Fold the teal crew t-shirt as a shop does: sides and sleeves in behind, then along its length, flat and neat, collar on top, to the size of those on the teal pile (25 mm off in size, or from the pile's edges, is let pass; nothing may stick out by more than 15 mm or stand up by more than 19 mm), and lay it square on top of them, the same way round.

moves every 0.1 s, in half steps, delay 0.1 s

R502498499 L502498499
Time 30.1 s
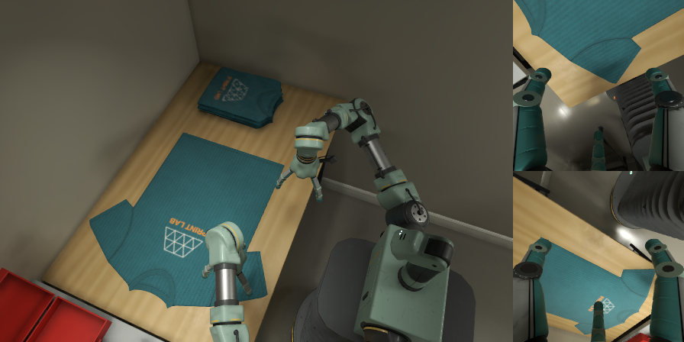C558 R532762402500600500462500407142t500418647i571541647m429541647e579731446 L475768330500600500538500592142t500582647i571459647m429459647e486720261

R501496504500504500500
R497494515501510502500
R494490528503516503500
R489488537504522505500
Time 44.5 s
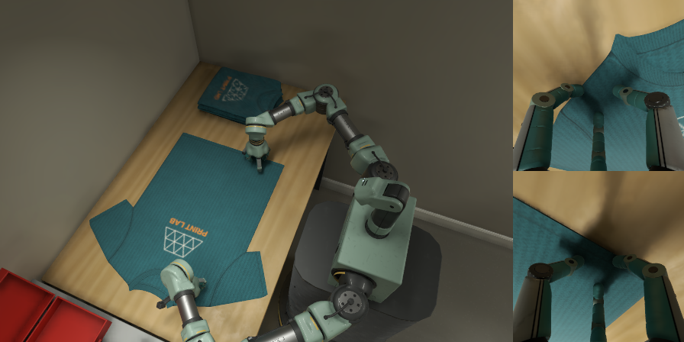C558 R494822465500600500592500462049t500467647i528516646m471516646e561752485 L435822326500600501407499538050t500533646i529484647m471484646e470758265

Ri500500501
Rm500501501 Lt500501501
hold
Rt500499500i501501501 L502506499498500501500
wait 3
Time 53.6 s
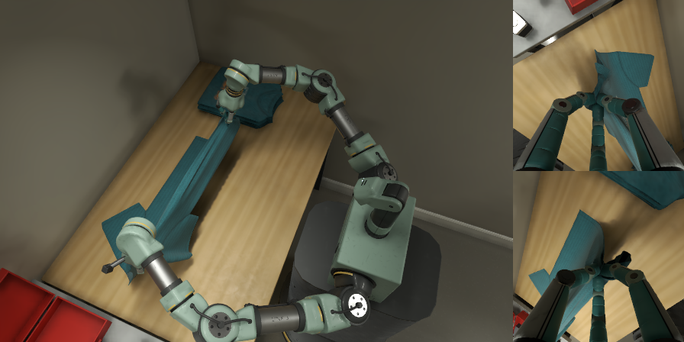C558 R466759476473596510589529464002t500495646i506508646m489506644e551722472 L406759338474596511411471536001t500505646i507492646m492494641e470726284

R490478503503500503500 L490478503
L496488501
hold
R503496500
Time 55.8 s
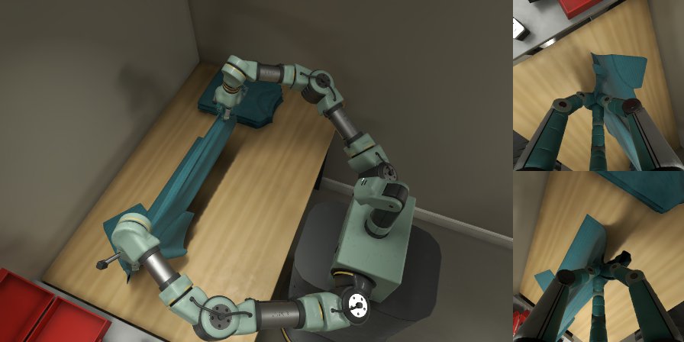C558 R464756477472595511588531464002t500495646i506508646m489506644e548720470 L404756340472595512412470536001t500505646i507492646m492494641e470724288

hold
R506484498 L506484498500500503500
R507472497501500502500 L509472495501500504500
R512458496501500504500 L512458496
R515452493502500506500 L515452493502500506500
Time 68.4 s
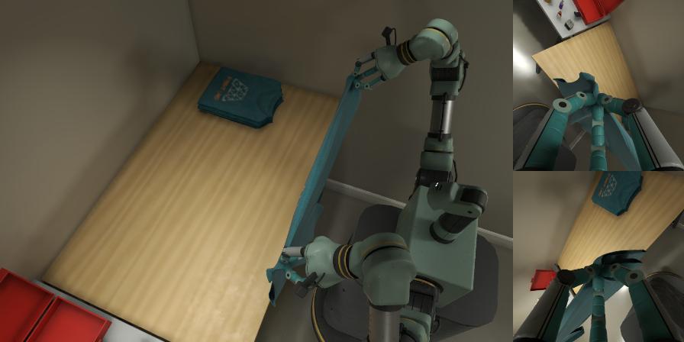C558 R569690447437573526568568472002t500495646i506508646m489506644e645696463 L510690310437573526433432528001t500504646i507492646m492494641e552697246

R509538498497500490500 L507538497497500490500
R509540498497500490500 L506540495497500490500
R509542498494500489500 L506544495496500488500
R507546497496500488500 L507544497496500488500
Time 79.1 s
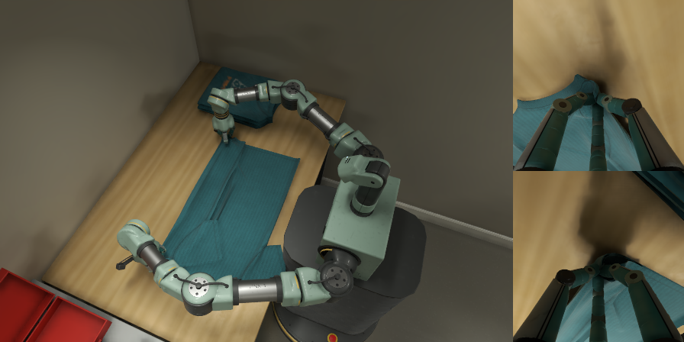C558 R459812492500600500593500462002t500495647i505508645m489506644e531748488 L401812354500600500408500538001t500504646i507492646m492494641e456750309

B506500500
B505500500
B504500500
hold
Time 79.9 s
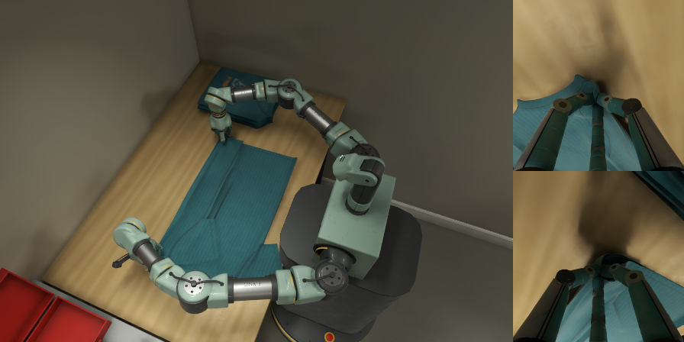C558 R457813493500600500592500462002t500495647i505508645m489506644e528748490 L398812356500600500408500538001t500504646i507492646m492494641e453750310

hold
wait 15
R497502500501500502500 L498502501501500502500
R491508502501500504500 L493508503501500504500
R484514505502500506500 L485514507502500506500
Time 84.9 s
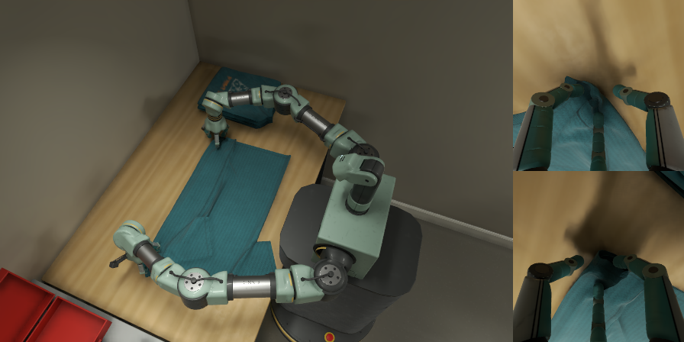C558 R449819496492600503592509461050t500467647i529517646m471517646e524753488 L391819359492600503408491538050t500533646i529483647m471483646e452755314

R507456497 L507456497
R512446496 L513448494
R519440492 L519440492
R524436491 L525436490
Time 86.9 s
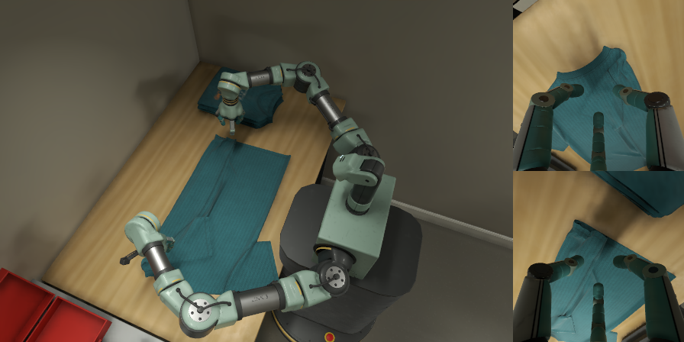C558 R468789488492600503592508462050t500467647i529517646m471517646e543734496 L411789351492600503408491538050t500533646i529483647m471483646e458736293

B461500500
B454500500
B457500500
B470500500
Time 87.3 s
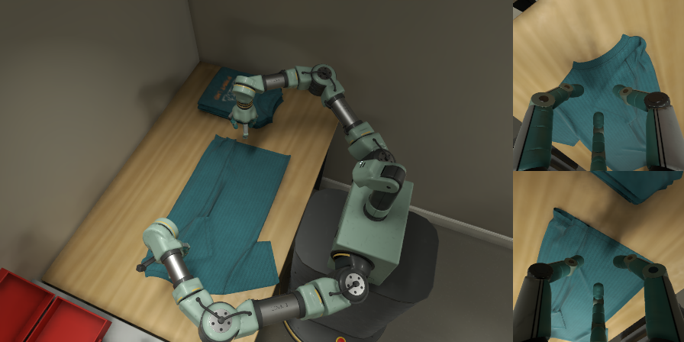C558 R484788482492600503592509462050t500467647i529517646m471517646e557734492 L427788344492600504408491538050t500533646i529483647m471483646e472736286

hold
hold
hold
hold
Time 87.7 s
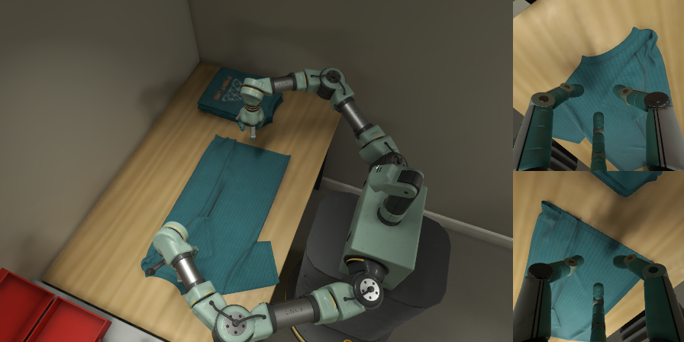C558 R487789481493600503592508462050t500467647i529517646m471517646e562734488 L430789343492600503408492538050t500533646i529483647m471483646e478737285

hold
hold
hold
hold
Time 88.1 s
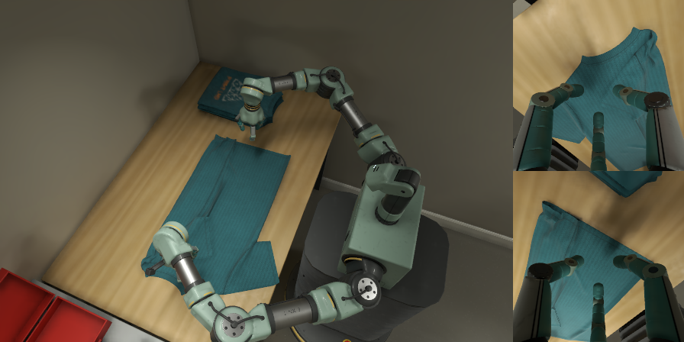C558 R488788480492600503592509462050t500467647i529517646m471517646e563734489 L431788343492600504408491538050t500533646i529483647m471483646e478736284

hold
hold
hold
hold
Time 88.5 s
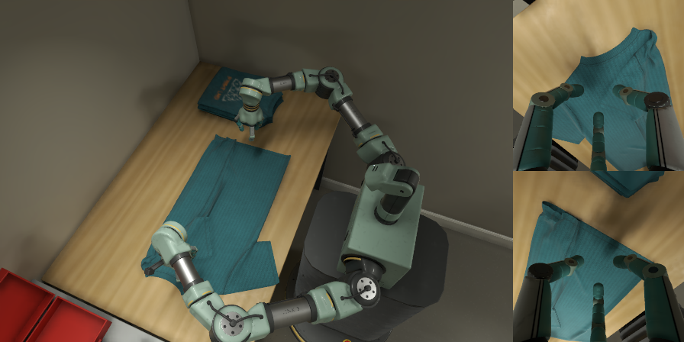C558 R487789480492600503592508462050t500467647i529517646m471517646e562734488 L430789343492600503408492538050t500533646i529483647m471483646e478737285

R518498493t500502500i499499500m501500500 L530498499t500499500i499501500m501501500
R530502489t500504499i497498499m503498499 L554502500t500497499i496502499m504502499
R543506483499500498500t500510497i489493496m511494496 L582506503499500498500t500490497i487507496m513507496
R550506480t500503499i498498499m503499499 L599506502t500498499i497502499m503502499
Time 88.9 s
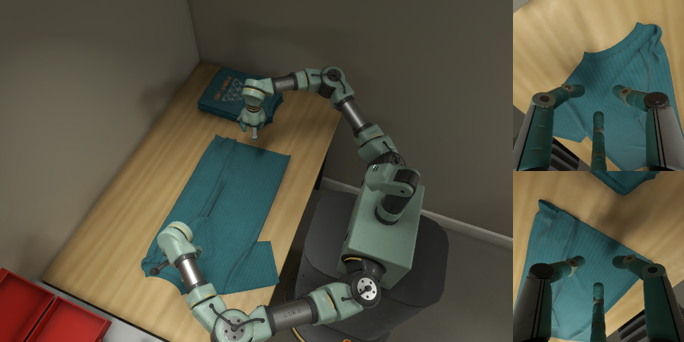C558 R490789479492600503592508462045t500470646i527516646m473516646e564734489 L436789343492600503408491538045t500531646i526485646m473485646e479737282

R558508479t500498501i502501502m498501502 L612508502t500492498i490506497m510506497
R561510476500500497500t500495502 L621510503500500497500t500505502i506497502m494497502
R564514477499500496500m497501501 L623514503499500496500
R564516477i501501500 L626516503
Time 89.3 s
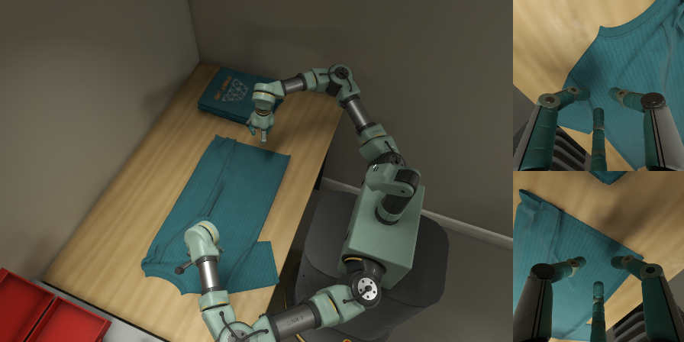C558 R500791476493600503592507462044t500470647i526515647m474515647e571735493 L455791344492600503408492538035t500527645i522488645m478488645e481738276

R562518478497500497500 L623518503498500494500m497498501
R561520476497500497500 L621520503
R556522477 L612522502499500496500
R553524480499500496500 L604526501499500496500
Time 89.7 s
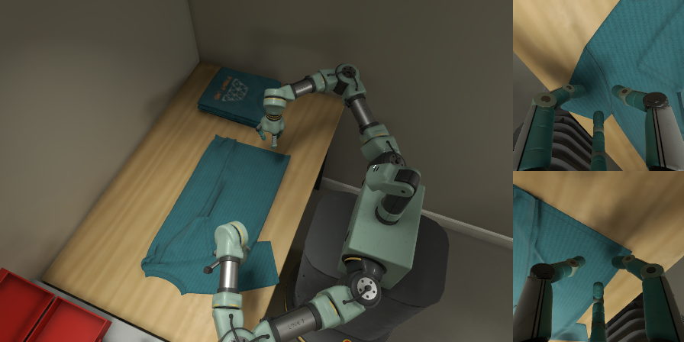C558 R510795472495600502592506462045t500469647i527516647m473515646e578737496 L475795344494600502408494538046t500531646i526485646m473485646e482740273

R546526483499500496500 L594526501
R541528484 L584528502499500496500
R536528487497500497500 L572528500499500496500
R530528489497500497500 L562530501499500496500
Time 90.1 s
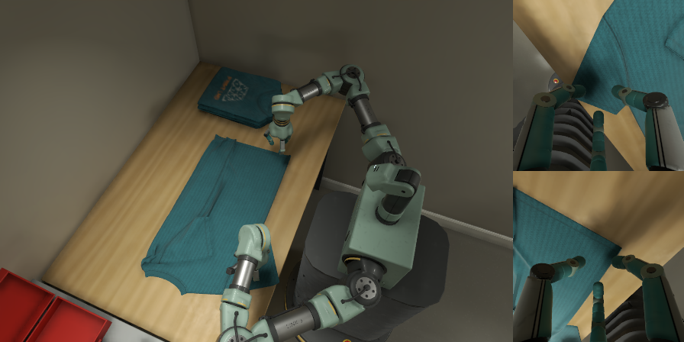C558 R518800469497600502592504462046t500469647i527516647m473515646e583740498 L491800345496600501408496538046t500531646i527485646m473485646e480743275

R524528491 L551528500499500496500
R519528492 L541528500
R515526496500500497500 L533526499499500496500
R512524496 L526524500
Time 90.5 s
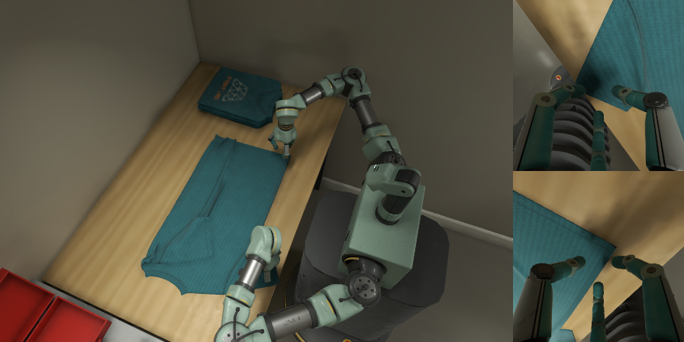C558 R522805468498600501592502462046t500469647i527516647m473515646e586743499 L499805345498600501408498538046t500531646i527485646m473485646e478747278

R507520497 L517522499
R505516496499500498500 L512518498
R503510497
L504504499
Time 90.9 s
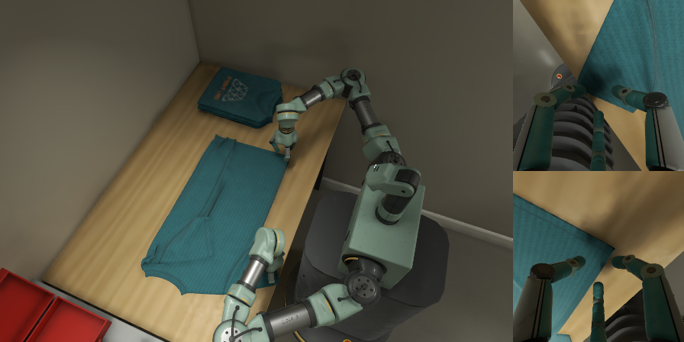C558 R523809468500600500592501462046t500469647i527516647m473515646e586745499 L502809345499600500408499538046t500531646i527485646m473485646e477750280

hold
hold
hold
R500510497 L503510500
R499524496 L501524502
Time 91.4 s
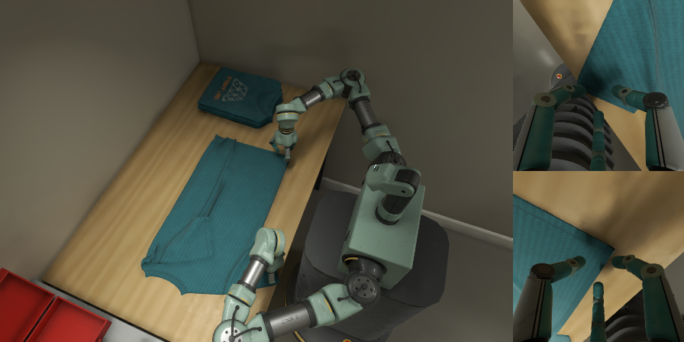C558 R523809468500600500592500462046t500469647i527516647m473515646e586746499 L502809345499600500408499538046t500531646i527485646m473485646e477750280

R499540496 L501540504
R496548495500502500500 L498548504
R496548495 L500548503500502497500
R498540494 L500540503
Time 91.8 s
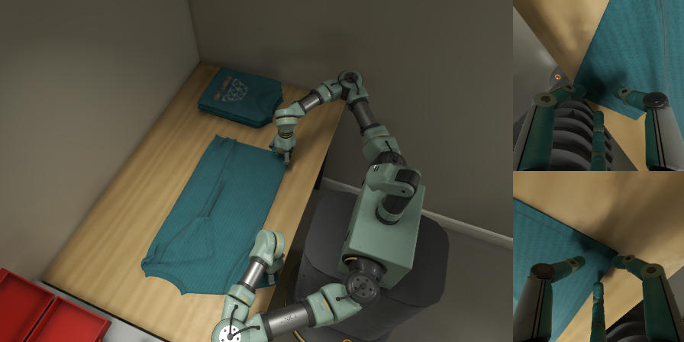C558 R522816467500600500592500461046t500469647i527516647m473515646e585749500 L502816346500600500408500538046t500531646i527485646m473485646e477754281

R500524497 L501526502
hold
hold
hold
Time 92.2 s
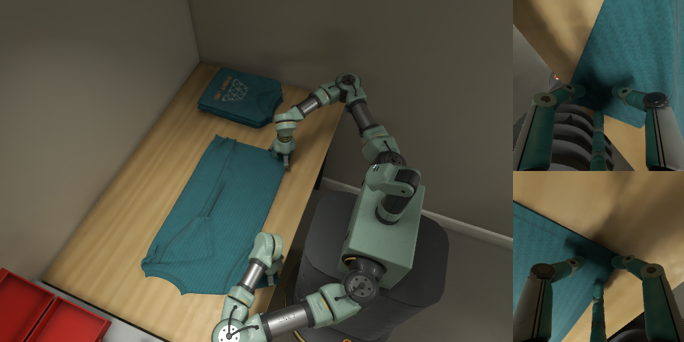C558 R522821467500600500592500461045t500469647i527515646m473515646e583752500 L502821346501600500408501539046t500531646i527485646m473485646e476758281

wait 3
R502500499 L502500499
R502502499 L502502499
L502504499
R502502499 L502504499
Ri501500501m500501501 L502504499
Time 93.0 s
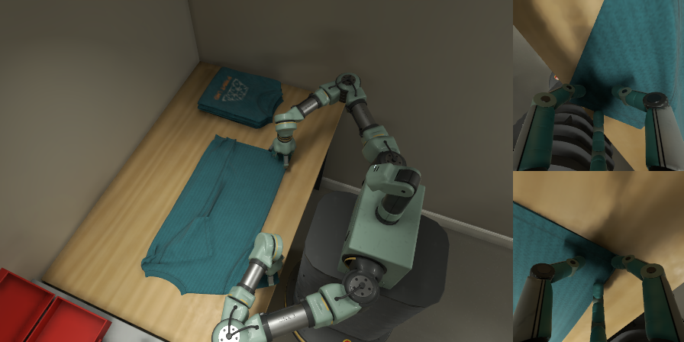C558 R522821467500600500592500461045t500469647i527515646m473515646e584752500 L502821346501600500408501539046t500531646i527485646m473485646e476759281

L502504499
R502502499 L502504499
L502504499
hold
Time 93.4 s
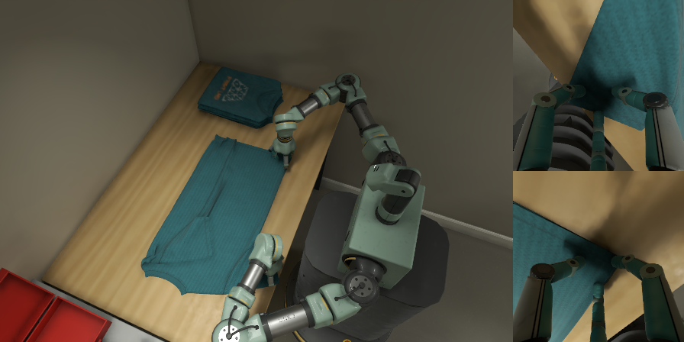C558 R522821467500600500592500461045t500469647i527515647m473515647e583752500 L502822346501600500408501539046t500531646i527485646m473485646e476759281

R500500497i500501500
Li500499501
hold
R502500499m499501500 Lt500500501m500500501
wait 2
Rt500505500i496498500m503498500 Lt500496500i497502500m503502500
Ri495498500m504498500 Lt500494500i496502500m504503500
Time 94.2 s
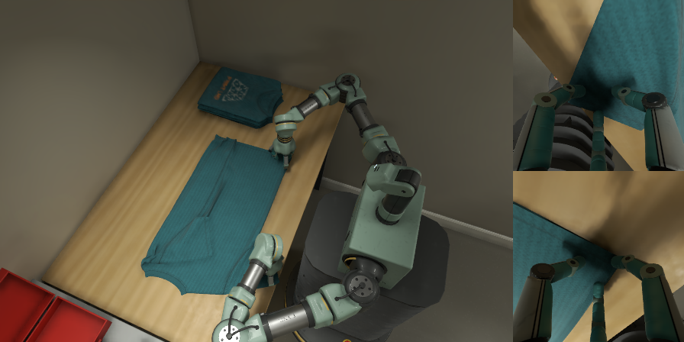C558 R522822467500600500592500461045t500469647i527515647m474515646e583752500 L502822346501600500408500539045t500531647i527485647m474485647e476759281

R502502499t500506500i495498500m504498500 L502502499i496503500m504503500
Rt500506500i495497500m504498500 Lt500494500i496502500m504502500
Rt500506500i496497500m504498500 Lt500494500i496502500m504502500
Rt500506500i496497500m504498500 Lt500494500i496502500m504502500
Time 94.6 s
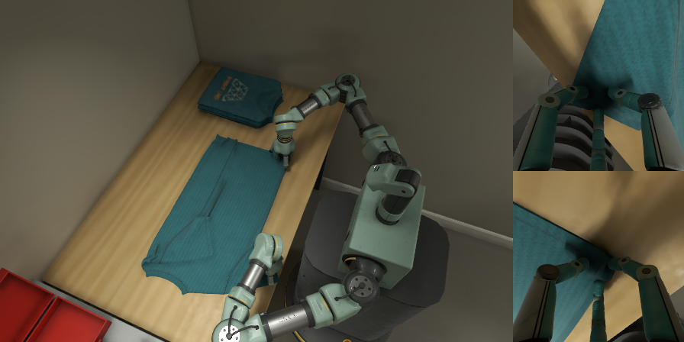C558 R522822467500600500592500461033t500476647i521512647m478513647e583752500 L502822346501600500408500539034t500524647i522487646m478487646e476759281

Rt500506500i496497500m504497500 Lt500494500i496502500m504502500
R502504499t500506500i496498500m505497500 Lt500494500i496502500m504502500
Rt500506500i496498500m505497500 Lt500494499i496502500m504502500
Rt500506500i496498500m505497500 Lt500494499i496502500m504502500
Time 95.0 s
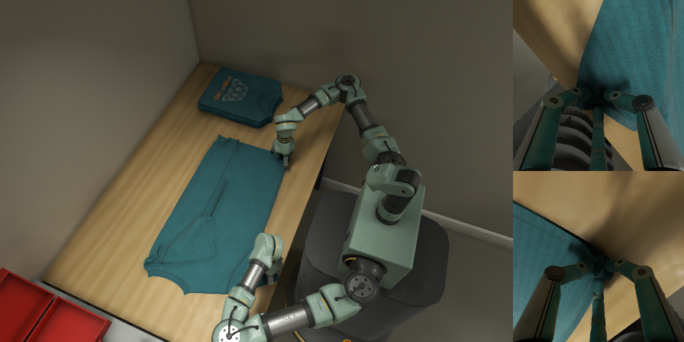C558 R522822467500600500592500461022t500483647i516509647m482510647e583752500 L502822346500600500408500539022t500517647i518490646m483490646e476759281

R504502499t500506500i496498500m505497500 Lt500495500i496503500m504502500
Rt500506499i496497500m505497499 L502504499t500496500i496502500m504502500
Rt500507499i496497500m506497499 Lt500495500i496502500m504502500
R503504500t500506500i495497500 L502502499t500495500i496503500m504503500
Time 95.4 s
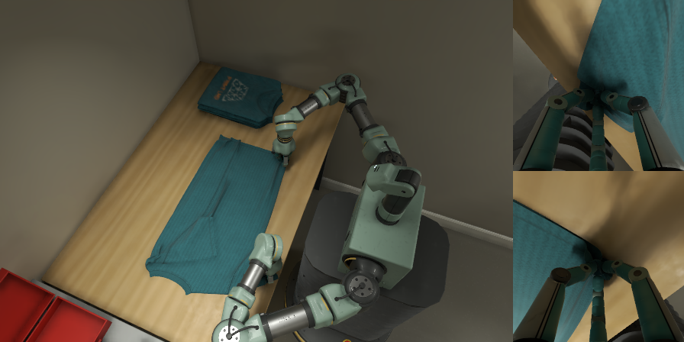C558 R522822467500600500592500461011t500489647i512507647m486508647e583752500 L502822346501600500408500539013t500512647i513492647m487492646e476759281

Rt500506500i495497500m505498500 Lt500495500i496503500
Rt500501499i495497499m505497499 Lt500500499i496503500m504503500
Ri499498499m506497499 Lt500501499i495503500m504503500
R502504499t500509496i491494495m509495495 Li494503499m505503499
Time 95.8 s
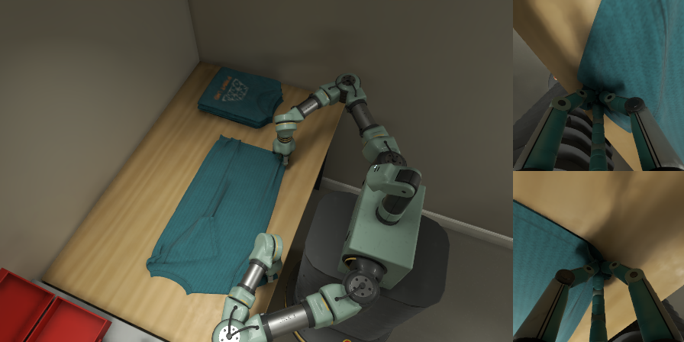C558 R522822467500600500592500461007t500492648i510507648m488507648e583752500 L502822346501600500408500539007t500510647i511494647m490494647e476759281

R502502499t500521489i478487485m522488485 Li494503499m505503499
Rt500530481i467481472m532482473 Li499501499m505503499
R503502500t500531478i465479468m534480469 Lt500493497i491505495m508505495
Rt500530478 L502502499t500482490i478513484m521512484
R503504500 Lt500473482i467518471m532518471
Lt500471480i465520467m534519468
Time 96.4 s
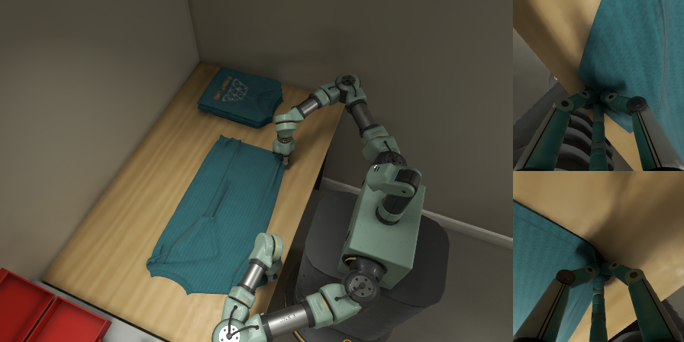C558 R522822467500600500592500461002t500495647i509507647m490506646e583752500 L502822346501600500408501539003t500511647i508496647m492496646e476759281

R503502500 L503502497
Li466519468
hold
L502504499
hold
R502504499 L502502499
hold
hold
R503502500
hold
L502504499
hold
L503502497
hold
R502504499
hold
hold
L502504499
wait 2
R503500500 L500494500
R500496500500500497500 L497486500
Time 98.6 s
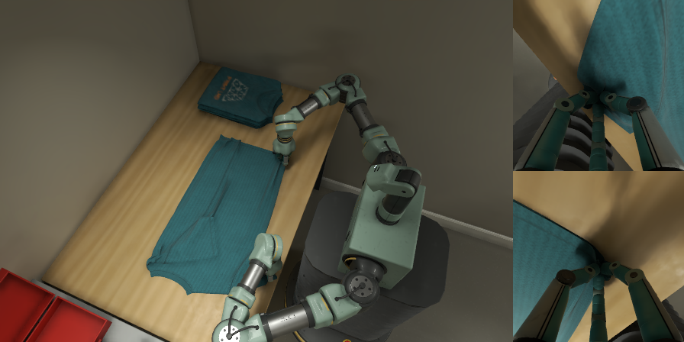C558 R522822467500600500592500461002t500495647i509507647m490506646e583752500 L502822346501600500408500539002t500510646i507496646m493496646e476759281

R500494500 L496476501
R498490501 L494470502
R498486501499500498500 L490464503
R498484501497500497500 L487460506
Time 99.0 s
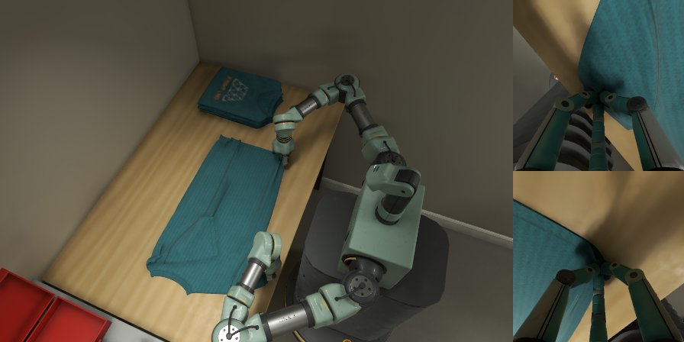C558 R521821467501600500592499461002t500495647i508507647m490506646e583752499 L501819347501600500408501539002t500510646i507496646m493496646e476757281

R496482501 L482456507
R494482502499500496500 L478456508
R491480502 L473454511
R491480502499500496500 L469452512
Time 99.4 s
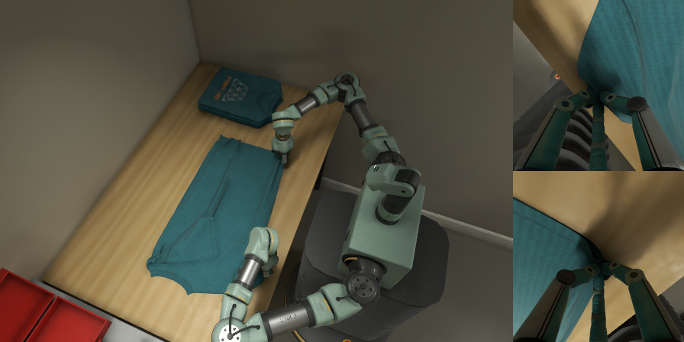C558 R521819467503600499592497461002t500495647i508507647m490506646e582751499 L498813348501600500408501539002t500510646i507496646m493496646e477753281

R491478502499500496500 L463450515
R491478505499500496500 L459450516
R488480504499500496500 L453452518
R487480506498500494500 L448454522500498503500
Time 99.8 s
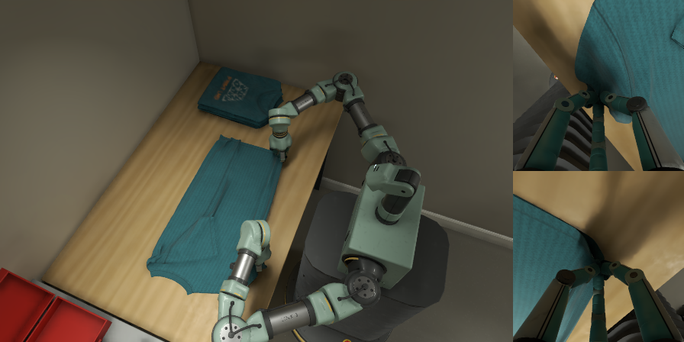C558 R519816468505600498592494461002t500495647i508507647m490506646e580749498 L492805351501600500408501539002t500510646i507496646m493496646e477747282

R484482505 L444456523
R485482507498500494500 L439460524
R485484507 L435464524
R482484507498500494500 L432468527
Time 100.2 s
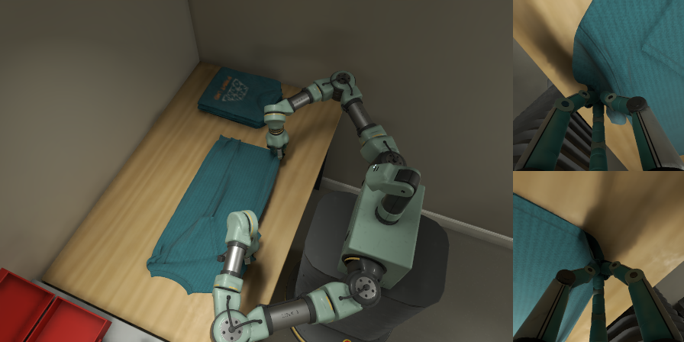C558 R516813469508600497592491461002t500495647i508507647m490506646e577747497 L482797355500600500408500538002t500510646i507496646m493496646e477742285

R482486507 L427472528
R481486508499500496500 L426478529
R481490508499498496500 L426486529
R481490508498500494500 L426490529
